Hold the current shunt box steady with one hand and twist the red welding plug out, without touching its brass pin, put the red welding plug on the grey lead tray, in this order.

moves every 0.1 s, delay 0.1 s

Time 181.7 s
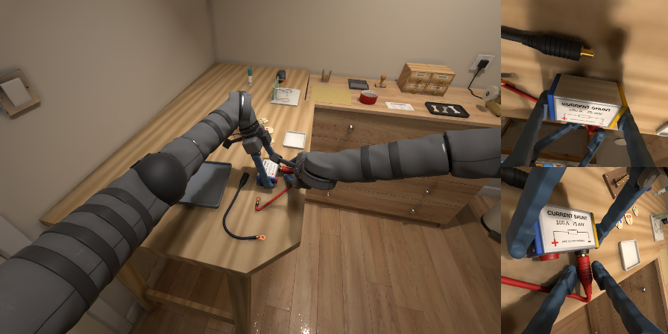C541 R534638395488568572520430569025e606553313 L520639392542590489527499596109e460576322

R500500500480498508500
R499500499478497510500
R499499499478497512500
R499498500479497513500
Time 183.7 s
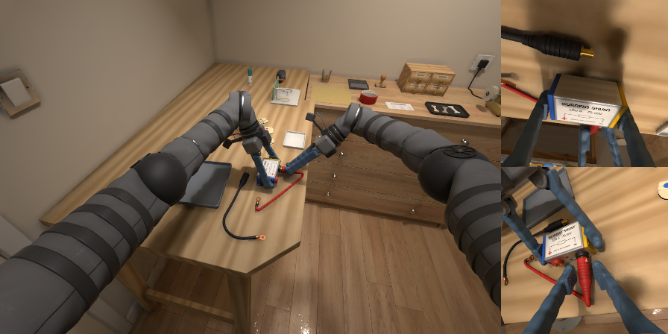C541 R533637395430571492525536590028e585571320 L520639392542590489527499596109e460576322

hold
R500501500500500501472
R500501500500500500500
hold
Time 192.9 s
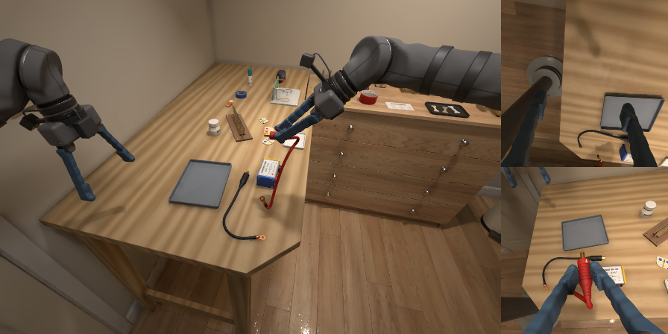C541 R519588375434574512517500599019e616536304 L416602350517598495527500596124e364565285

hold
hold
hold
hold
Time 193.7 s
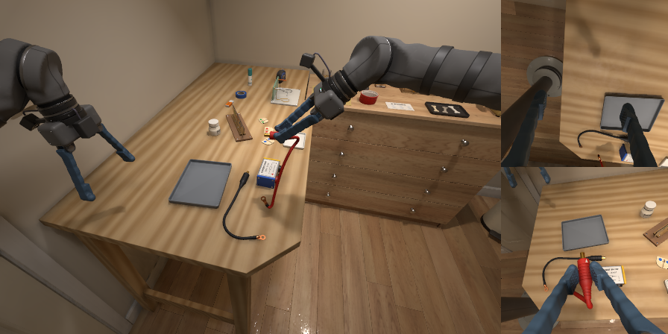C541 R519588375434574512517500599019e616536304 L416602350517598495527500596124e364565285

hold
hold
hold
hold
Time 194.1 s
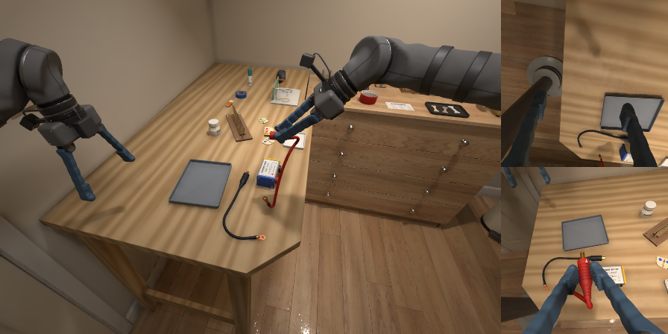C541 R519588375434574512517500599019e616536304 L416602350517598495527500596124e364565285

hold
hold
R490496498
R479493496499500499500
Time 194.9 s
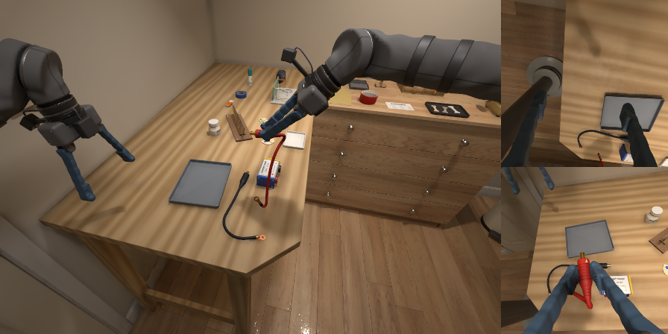C541 R509585373435576511517501599019e610533307 L416602350517598495527500596124e364565286

R439491489500500498500
R439493489500500498500
R439495488499500498500
R439497488500500498500
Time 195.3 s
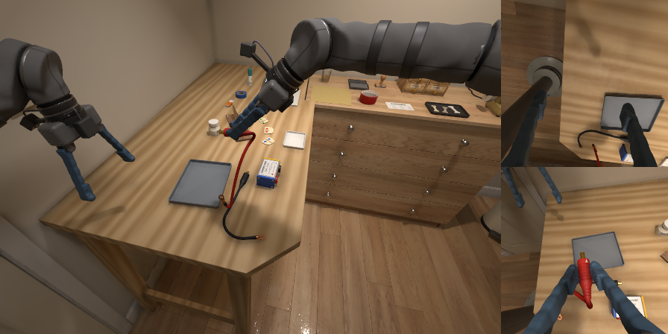C541 R488582369438578510517500599019e597527312 L416602350517598495527500596124e365565286

R439502489
R440510490
R448525496
R459539503
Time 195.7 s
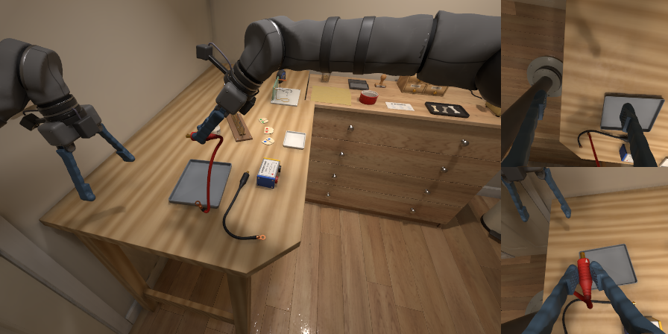C541 R468583366439579510517500599019e581524316 L416602350517598495527500596124e365565286

R473550513
R483555520
R492558526
R497559529
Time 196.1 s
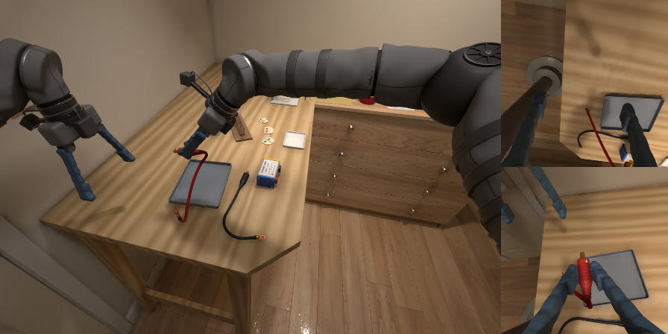C541 R459596369439579510517500599019e570533321 L416602350517598495527500596124e365565286

R499559529
R500558529
R501556526
R502553522
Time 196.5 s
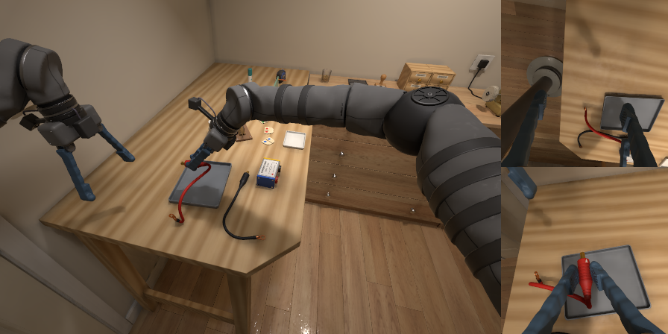C541 R458615378439579510516501599019e564547324 L416602350517598495527500596124e364565285

R502547517
R502540512
R501532507
R501525504
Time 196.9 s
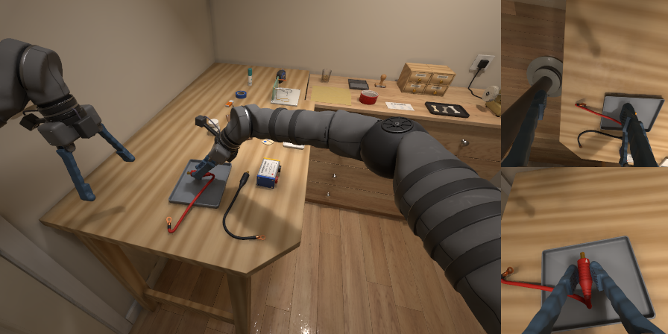C541 R458631384439578510517500599019e559560324 L416602350517598495527500596124e365565285

R500518502
R500512501
hold
R500504500
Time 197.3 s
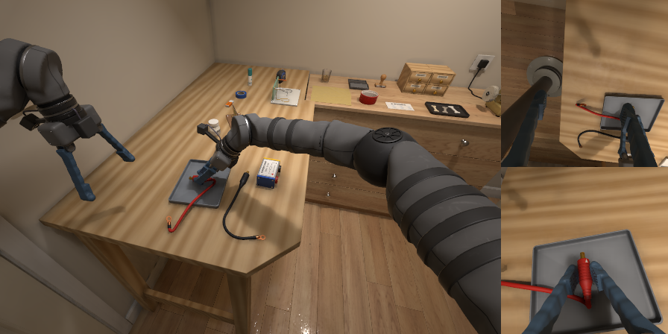C541 R458638386439579511517500599019e558564324 L416602350517598495527500596124e365565285

hold
hold
hold
hold
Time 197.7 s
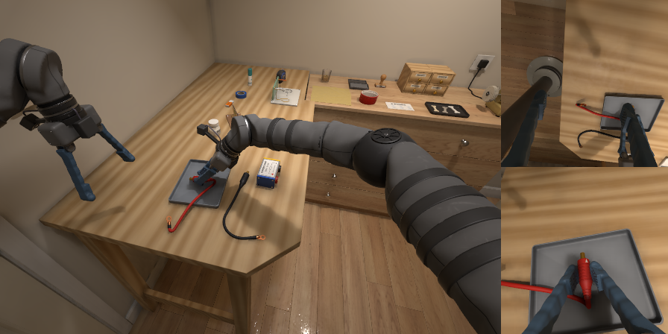C541 R458638386439579510517500599019e557565324 L416602350517598495527500596124e364565286

R500501499500500500514
hold
hold
hold
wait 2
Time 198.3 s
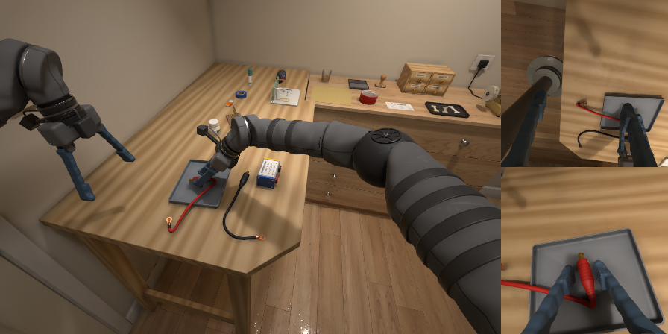C541 R458638385439579510517500599033e557565324 L416602350517598495527500596124e364565285

R501498500
R503494500
R507484497e510484501
R511472493
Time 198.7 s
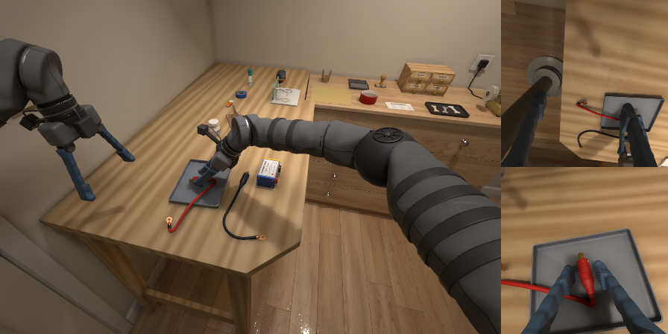C541 R459637385439579511517500599033e558564324 L416602350517598495527500596124e365565285

R515458487500500500537
R519448479
R518445473
R516448471
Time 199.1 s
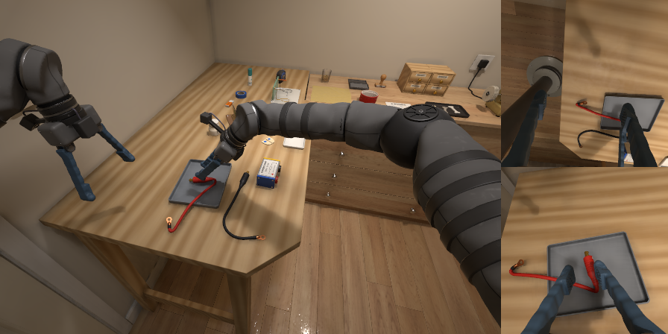C541 R464624381439579511517499599033e566554324 L416602350517598495527500596124e364566285

R512457472
R508466477
R505477483
hold
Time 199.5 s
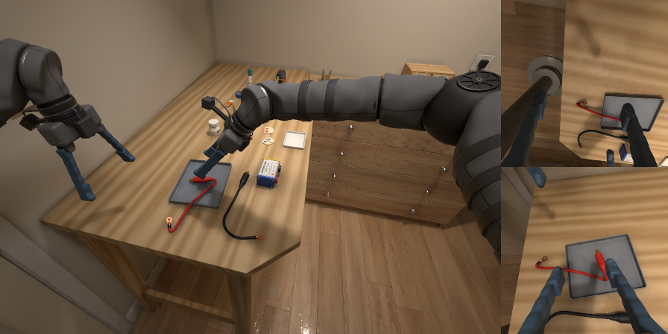C541 R468610373439579511517499599070e576541322 L416602350517598495527500596124e364566285

hold
hold
hold
hold
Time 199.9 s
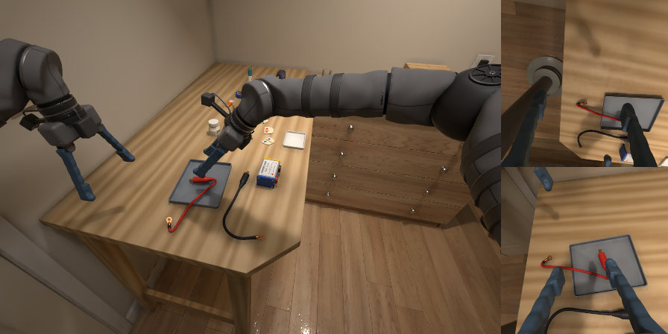C541 R468608371439579511517500599070e577539321 L416602350517598495527500596124e364565285

hold
hold
hold
hold
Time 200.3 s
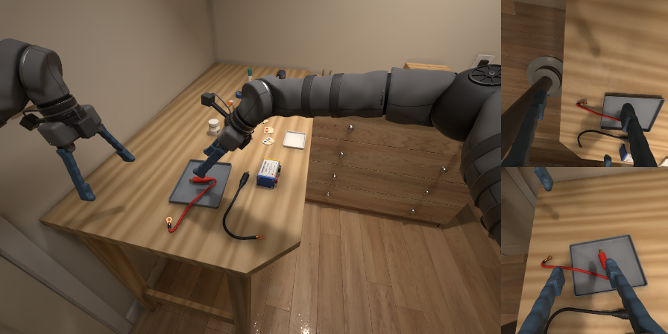C541 R468608371439579510517500599070e577539321 L416602350517598495527500596124e364565285

hold
hold
hold
hold
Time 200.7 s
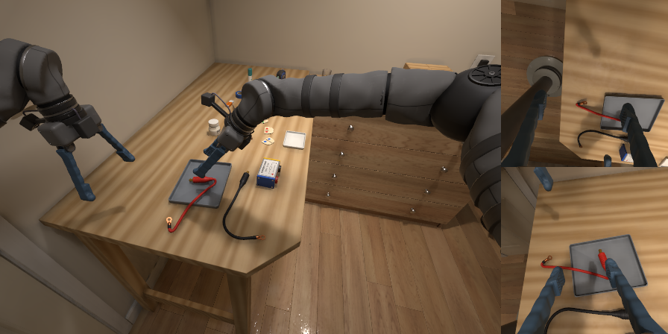C541 R468608371439579510517500599070e577539321 L416602350517598495527500596124e364565285

done
